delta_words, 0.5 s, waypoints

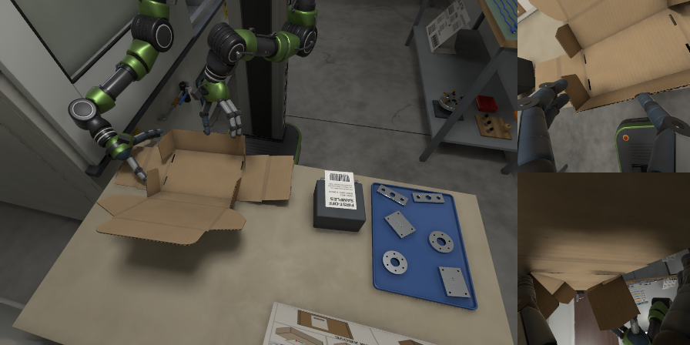R -354 654 528, 75 66 10, -8 -5 100, 126, tips 0 -103 127, 12 101 129, -12 102 129. L -137 556 547, 6 84 -55, -81 36 46, 100, tips 0 59 146, 12 -58 147, -12 -58 147. Base. Camera 1472, -4 82 58, 100 4 0

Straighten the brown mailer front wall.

R right 0t500500500i500501500m500500500 L left 13 down 20 near 28 tipaway 16 ccw 35 tipleft 15 open 1t500500500i500500500m500500500 B500500500
